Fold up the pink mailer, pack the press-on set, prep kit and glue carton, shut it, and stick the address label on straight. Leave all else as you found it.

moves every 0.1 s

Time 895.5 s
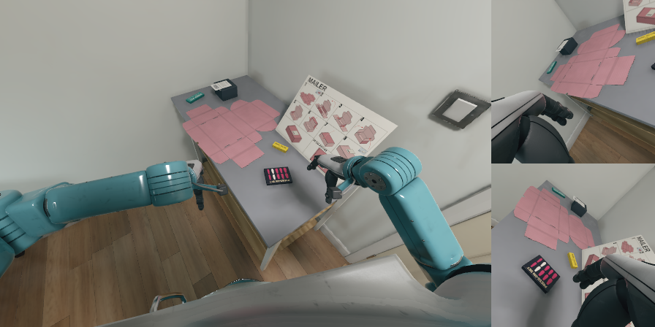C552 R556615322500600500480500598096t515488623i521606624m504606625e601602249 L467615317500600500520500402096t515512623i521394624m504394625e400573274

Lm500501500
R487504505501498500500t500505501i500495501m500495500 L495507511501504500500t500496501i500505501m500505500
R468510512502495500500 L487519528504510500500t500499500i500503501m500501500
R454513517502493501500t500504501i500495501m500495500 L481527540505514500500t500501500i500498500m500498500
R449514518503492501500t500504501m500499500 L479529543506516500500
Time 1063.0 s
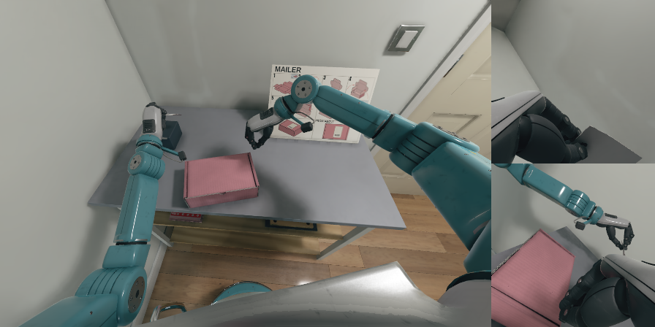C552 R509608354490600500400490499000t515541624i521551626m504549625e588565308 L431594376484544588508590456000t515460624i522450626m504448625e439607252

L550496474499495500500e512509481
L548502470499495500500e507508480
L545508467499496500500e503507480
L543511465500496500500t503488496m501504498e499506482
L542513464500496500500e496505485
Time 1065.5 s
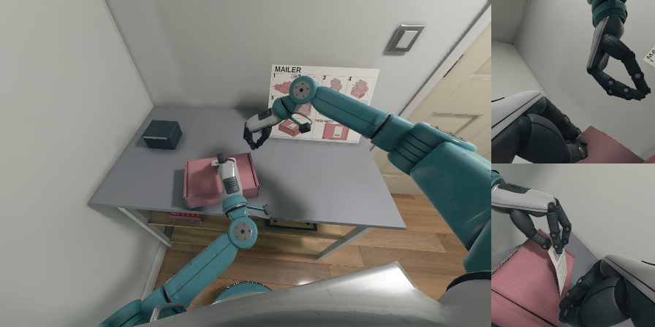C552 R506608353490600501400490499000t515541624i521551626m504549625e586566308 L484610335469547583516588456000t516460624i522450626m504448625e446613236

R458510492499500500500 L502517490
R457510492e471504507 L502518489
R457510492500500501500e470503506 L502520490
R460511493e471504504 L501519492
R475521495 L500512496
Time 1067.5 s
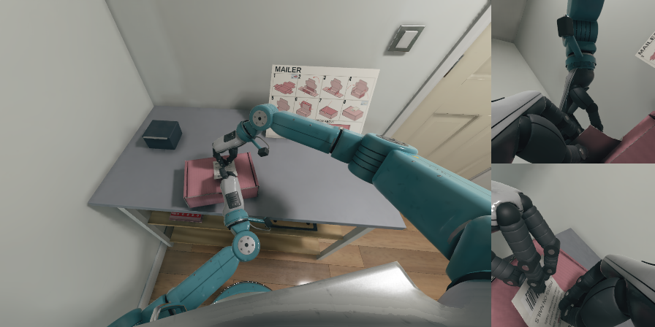C552 R482622344489599500401489499000t514542623i522550625m504548624e571573309 L485620331470547583516588456000t516462624i522449626m504447625e447613233

R503506485 Lt500503500m500497500
R501511495i500499500 L500500501t500509500i499490499m500492500
R500511499 Lt500511500i500488500m500492500
R500509500t501504499i499497499m501499500 Lt500508499i499488500
R500508500t501510497i498493497m501497499 Lt500504499i499496499
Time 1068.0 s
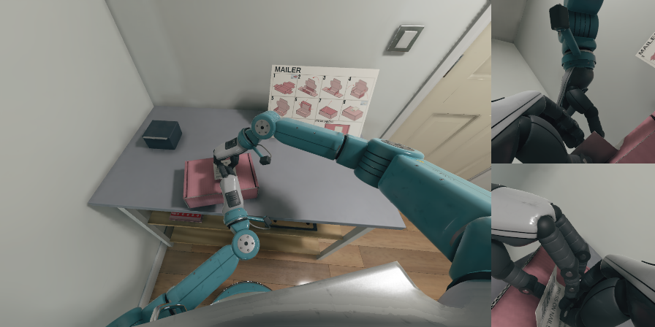C552 R483624341489599500401489499000t515542623i522551625m504549624e573575308 L484620332469547583516588456024t514476625i522436626m504438625e446613234

R500508500t502514495i498490496m500496498 L500498498
Rm500496498 L501494494t501498499
Ri499490496 L502490490t501495499
L503484488t501492499
Rt502512496i498489496 L504479485t501489499e498502491
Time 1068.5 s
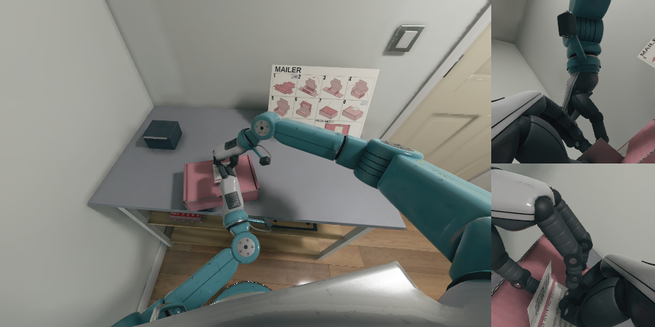C552 R483624340489599500401489499000t515544622i522550625m504548624e573575308 L484617329469547583516588456031t516482625i521436625m504437625e446614232

L505475480t500487498e498502489
Ri498491496 L504480482t500488498
L503488490t499489498
Lt499488498
hold
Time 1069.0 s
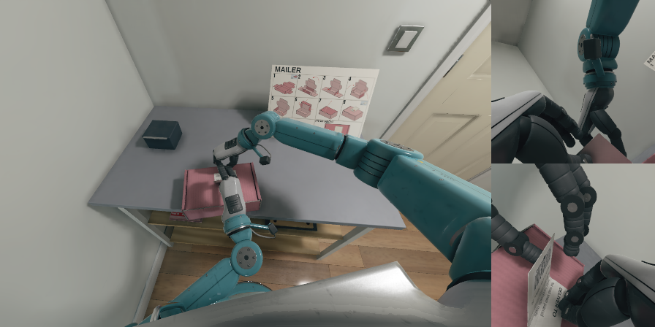C552 R483624341488599500401488499000t514545623i522550625m504548624e573575308 L486609323469547583516588456020t515472624i521436625m504437625e445614228

hold
L500500499
hold
Lt500499500
Lt500502500
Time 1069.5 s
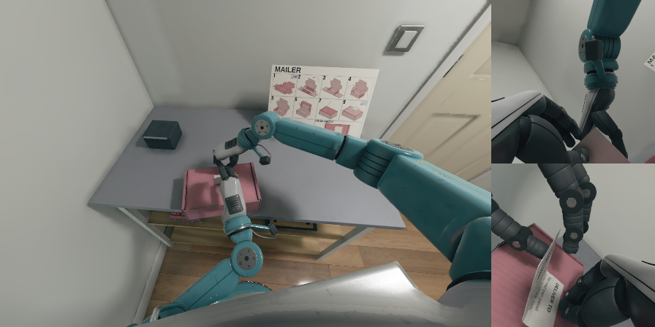C552 R483624341489599500401489499000t514545623i522550625m504549624e573575308 L486609323469547583516588456014t515465623i521436625m504437625e446614228

Lt500504501
Lt500504501
Lt500504501
Lt500504501
hold
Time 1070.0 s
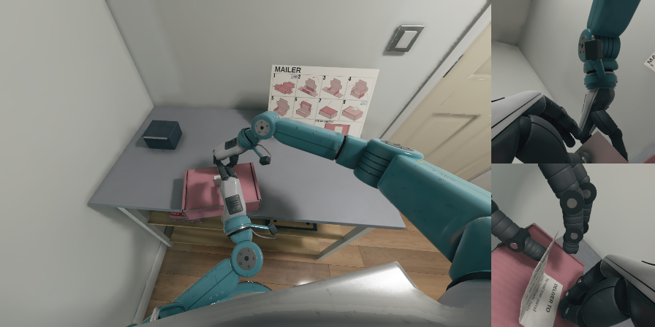C552 R483624341489599500401489499000t514545623i522550625m504549624e573575308 L486609323469547583516588456019t515471624i521436625m504437625e445614228

Lt500503500
Lt500502500
hold
hold
L501505495
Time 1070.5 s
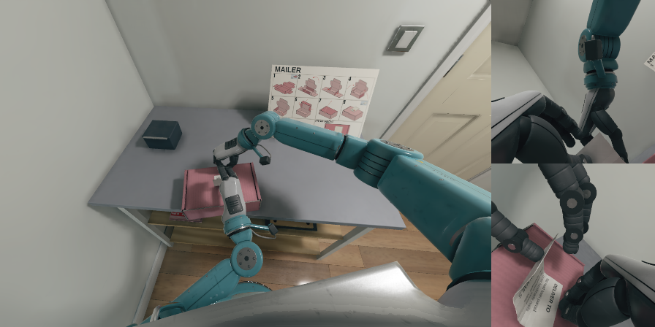C552 R483624341489599500401489499000t514545623i522550625m504549624e573575308 L486609323469547583516588456022t515473624i521436625m504437625e445614228

L501510490
L501513488t501500500
L501514489
L501515490t500499500
L501515492
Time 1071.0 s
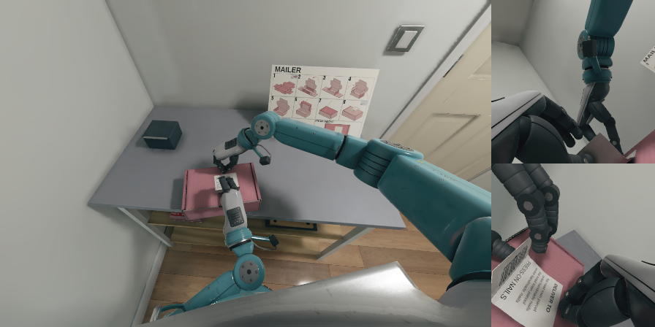C552 R483624341489599500401489499000t514545623i522550625m504549624e573575308 L487615317470547583516588456022t516473624i521436625m504437625e445615224

L501509495
L500503499t499499500
Lt498500500
hold
hold
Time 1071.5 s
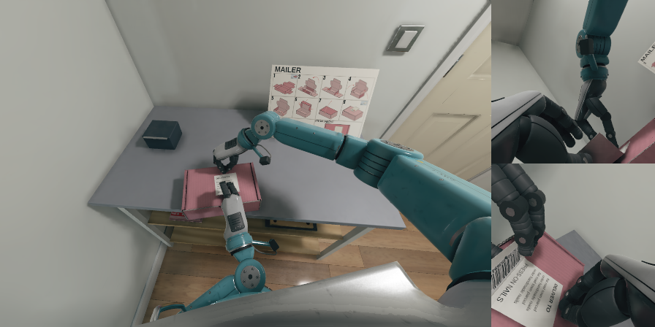C552 R483624341489599500401489499000t514545623i522550625m504549624e573575308 L487618315470547583516588456021t516472624i521436625m504437625e445615223

Le494500508
Le488499519
Le484497527
Le485495530
Lt498500500e486493530
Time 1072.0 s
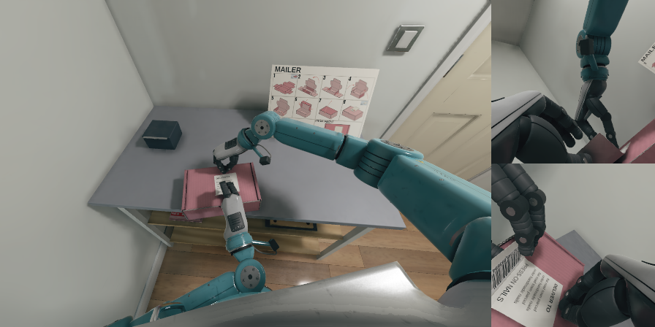C552 R483624341489599500401489499000t514545623i522550625m504549624e573575308 L487617315470547583516588456021t515472624i521436625m504437625e439613233

L499501501497500500500t498502500i500499500m500498500e490494524
L499501503492500499500e495497512
L499501504488500498500t498503500
L499500504486500498500
L499500504486500498500
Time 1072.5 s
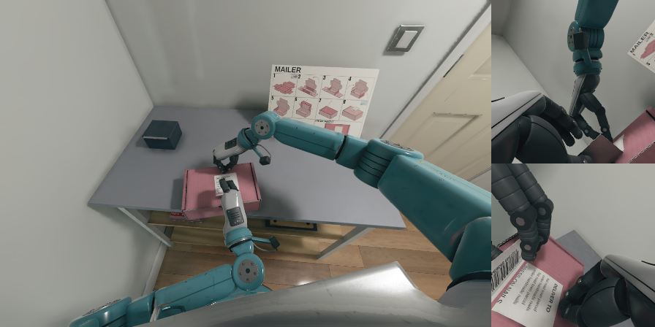C552 R483624341489599500401489499000t514545623i522550625m504549624e573575308 L487618316471559575518580443025t514475624i521435625m504435625e437612239

L500501504487501498500t500499500
L500501503490501498500t501494500i500504500m500505500
L500502501494500499500
L500502499t501494500i500504500m500505500
L500503499t500495500i500504500m500505500
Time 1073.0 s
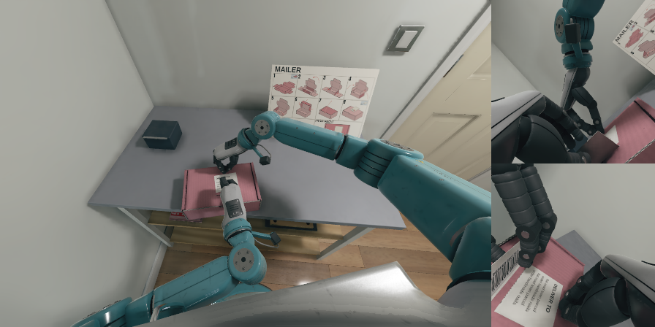C552 R483624341489599500401489499000t514545623i522550625m504549624e573575308 L487619317473571565520571432015t515469624i521439625m504440625e438612238

L500503499t500496500i500504500m500505500
L500503498t500496500i500504500m500505500
L500502498t500495500i500505500m500505500
L500502499t500495500i500505500m500505500
L501502499t500495500i500505500
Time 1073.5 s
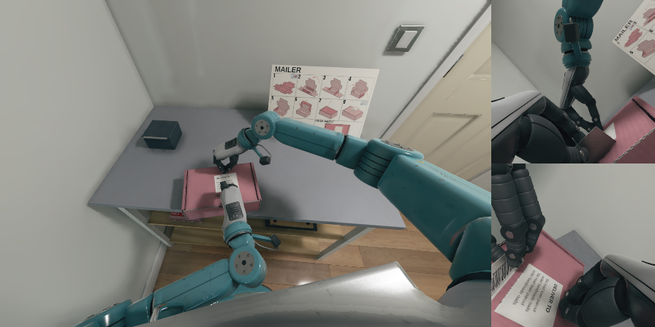C552 R483624341489599500401489499000t514545623i522550625m504549624e573575308 L487620315473571565520571432001t515463625i521446625m504447626e438612238

Lt500495500i500504500m500501500
Lt501497499i500501499m500502499
Lt501493497i500504498m500504498
Lt502488496i500507497m500506497
Lt502487495m500506497
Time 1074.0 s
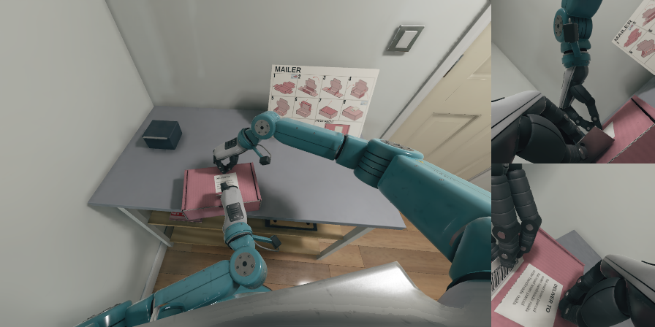C552 R483624341489599500401489499000t514545623i522550625m504549624e573575308 L487621315472571565520571432000t515461624i521449625m504447626e438612237

Lt502487495i499507497m500507497
Lt502487495
L499499502
L499497504
L499496505e499498506
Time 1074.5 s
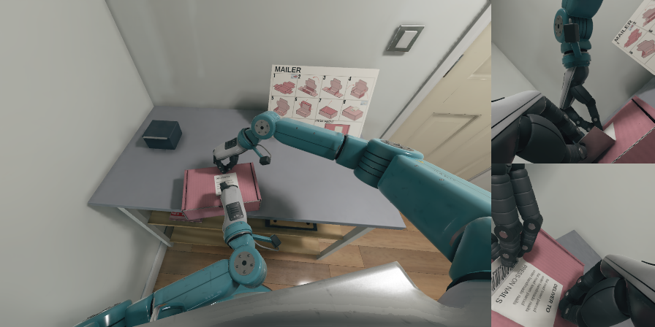C552 R483624341489599500401489499000t514545623i522550625m504549624e573575308 L487620316473571565519571432000t515460624i521450625m503448626e438612238

L499496505
L499496504
L499495503
L499496504
L499497504
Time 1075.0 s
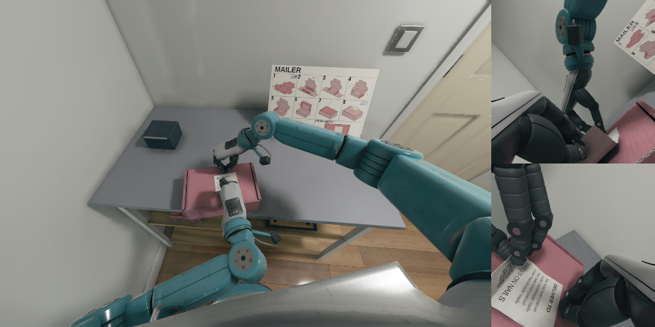C551 R483624341489599500401489499000t514545623i522550625m504549624e573575308 L487618317473571565520571432000t514460624i521449625m503448626e438612240

L500496504
L499496504
L499496504
L499497504
L499497504
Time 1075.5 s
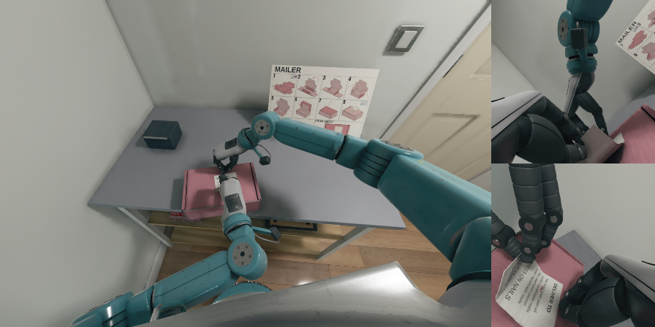C551 R483624341489599500401489499000t514545623i522550625m504549624e573575308 L487615319473571565520571432000t514460624i521449625m503448626e438612241

L499497504
hold
hold
hold
L500501502501500500500
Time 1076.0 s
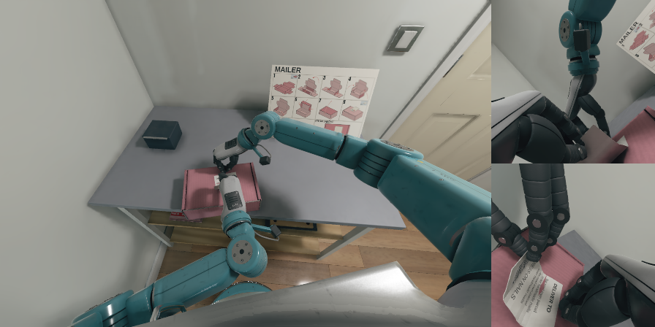C551 R483624341489599500401489499000t514545623i522550625m504549624e573575308 L487614319473571565520571432000t514460624i521449625m503448626e438611241

L500499503503500500500m501507496
L500498503504500500500
L500498503504500500500
L500498503504500501500
L500497503504500501500
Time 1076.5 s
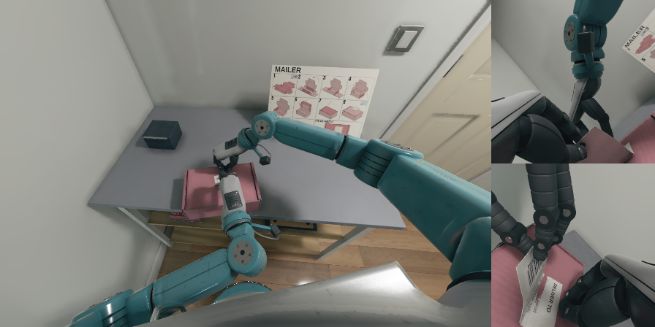C552 R483624341489599500401489499000t514545623i522550625m504549624e573575308 L486612320472566570519575437000t515460624i521449625m504449625e438611242

L500496502505499501500
L500496502505499500500
L500495502505500500500
L499495501505500501500
L499496501505500501500
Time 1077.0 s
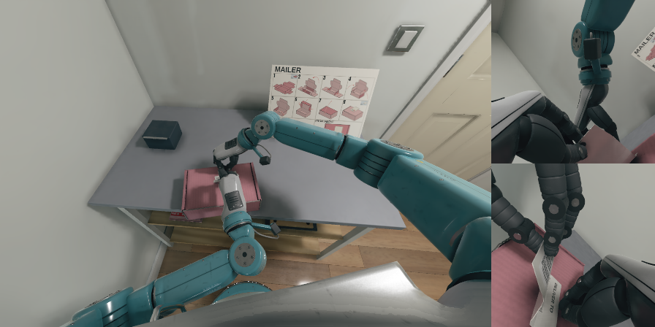C552 R483624341489599500401489499000t514545623i522550625m504549624e573575308 L486609321471559575519581444000t515460624i521449625m504449625e438611243

L500496500505500501500
L500496500506500501500
L500496500506500501500
L500496501505500501500
L500496501505500501500
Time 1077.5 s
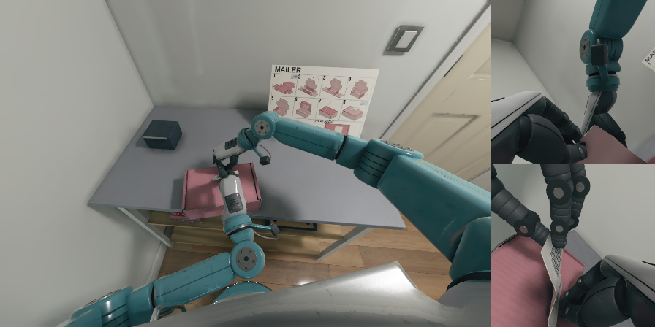C552 R483624341489599500401489499000t514545623i522550625m504549624e573575308 L486606321470551581517586452000t515460624i521449625m504449625e437611243

L500497501505500500500e497498505
hold
hold
hold
R500508507 L500500500
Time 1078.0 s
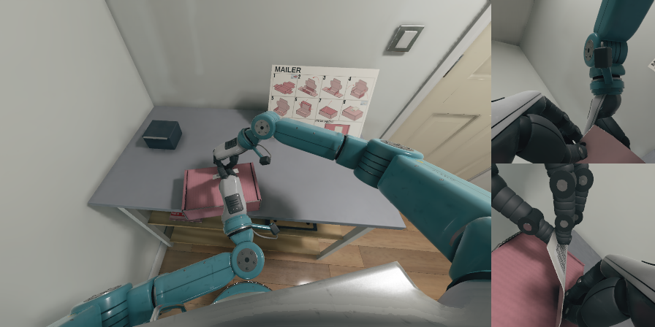C552 R483624341489599500401489499000t514545623i522550625m504549624e573575308 L486605321470547583517588456000t515460624i521449625m504449625e436610244

R499508514
R498508518
R499508520
R499509520t502511496
R500509519
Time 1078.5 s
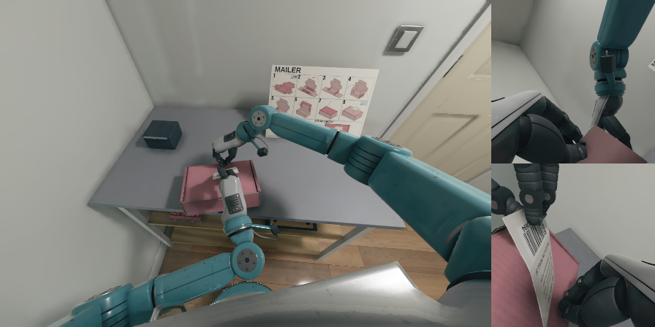C551 R481624349488599499401488499000t514545623i522550625m504548624e567574310 L486605321470547583517588456000t515460624i521449625m504449625e436610245

R501505513e492495504
R504498506m500497498
R510487504t502505498i498496498m500502499
R516476504501501499500t501492501i500507501m500510501 L500499501
R529476504500501497500t501484501i501514500m500516501 L498500508
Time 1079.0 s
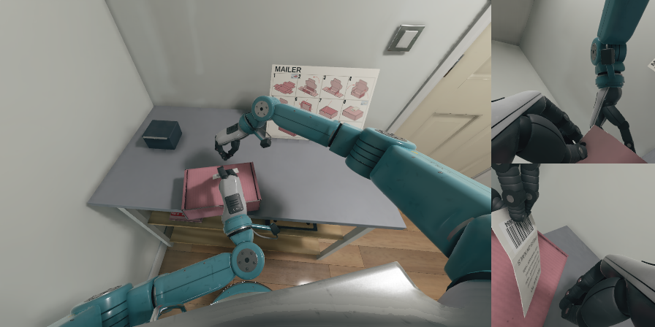C552 R485619352490599500401490500000t514544623i522553626m504552624e569570311 L486605321470547583517588456000t515460624i521449625m504449625e436610244

R539481505500501496500t501484502i500513500 L497500516
R545483505500502496500t500489501 L496499520499500501500
R542485504499502496500i499504500m500503500 L496499520
R527490502 L496500519
L496500518
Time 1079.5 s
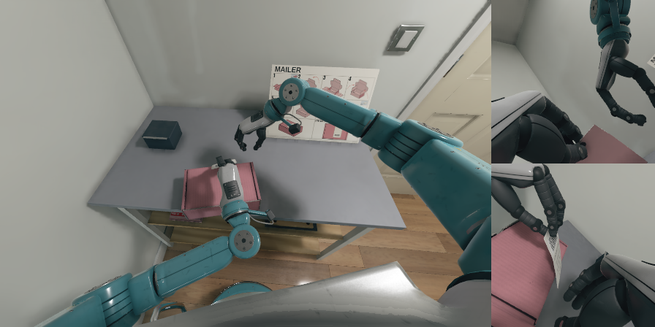C552 R504610354496600500400496502023t515528624i521566626m504566625e583565310 L484605331469548582516588455000t515460624i521449625m504449625e436608249

L497499512
hold
hold
hold
L500501500
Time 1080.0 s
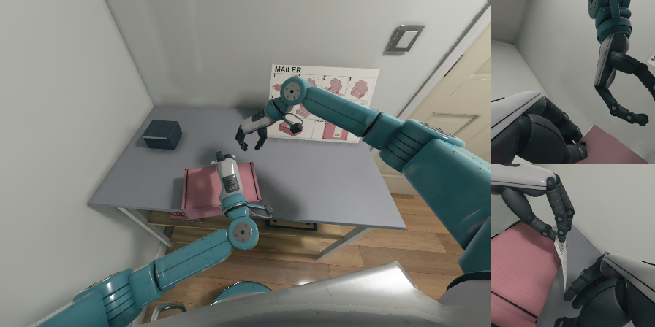C552 R505610354496600500400496502023t515528624i521566626m504566625e583565310 L484605334469548582516588455000t515460624i521449625m504449625e437608250

L500502495500502502500
L501503485499506504500e485501495
R500500500 L502504478499508505500
L502504477499509506500
L502503482500507505500
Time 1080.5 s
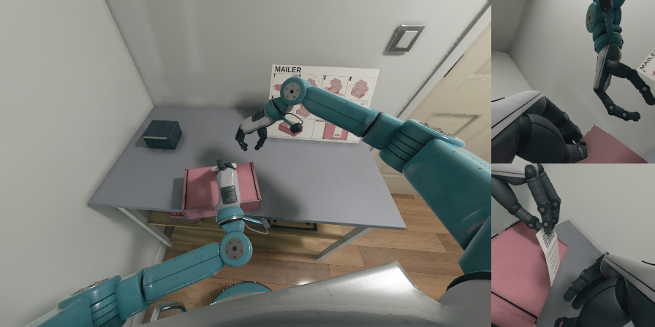C552 R505610354496600499400496502023t515528624i521566626m504566625e583565310 L485606326475547585506588453000t515460624i521449625m504449625e430608246

L501502491
hold
hold
hold
L500505500
